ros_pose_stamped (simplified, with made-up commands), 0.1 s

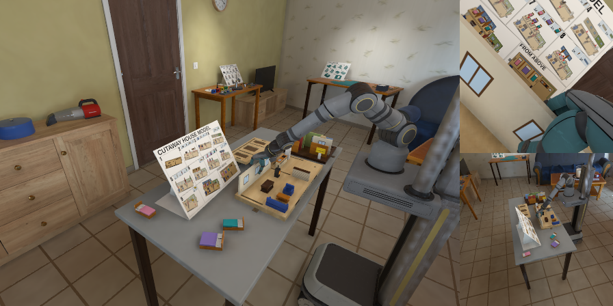R 545 255 58, 3 2 -100, 100 1 4, 18, tips 13 24 105, 20 55 106, 6 55 106. Base. Camera 112 1105 637, 51 -73 -46, -81 -58 2
pose: {position: {x: 0.5448, y: 0.2550, z: 0.0583}, orientation: {x: 0.704, y: 0.709, z: 0.020, w: 0.004}}
gripper: {position: 0.0180}
thumb: {thumb_x: 0.0128, thumb_y: 0.0242, thumb_z: 0.1048}
index: {index_x: 0.0201, index_y: 0.0549, index_z: 0.1058}
middle: {middle_x: 0.0057, middle_y: 0.0548, middle_z: 0.1056}
base: {forward: 0.0000, left: 0.0000, turn_left: 0.000}

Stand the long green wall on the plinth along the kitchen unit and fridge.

pose: {position: {x: 0.5451, y: 0.2551, z: 0.0610}, orientation: {x: 0.704, y: 0.709, z: 0.020, w: 0.004}}
gripper: {position: 0.0183}
thumb: {thumb_x: 0.0130, thumb_y: 0.0239, thumb_z: 0.1049}
index: {index_x: 0.0201, index_y: 0.0550, index_z: 0.1059}
middle: {middle_x: 0.0056, middle_y: 0.0542, middle_z: 0.1056}
base: {forward: -0.0001, left: -0.0002, turn_left: 0.000}
